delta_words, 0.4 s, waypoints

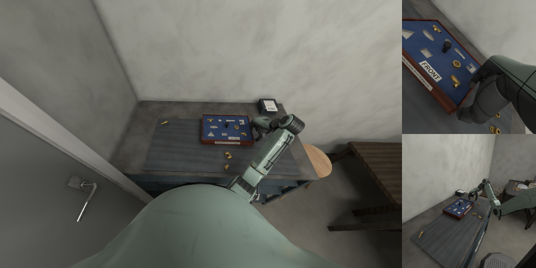R 319 639 483, -1 100 3, -23 -4 97, 36, tips 20 18 149, 20 94 150, 8 52 89, -13 49 79. Base. Camera 1544, 0 80 60, 100 0 0

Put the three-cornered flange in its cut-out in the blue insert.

R right 55 down 17 near 58 tipnear 1 cw 2t500499500i500499500m500500500r500500500 B500500501
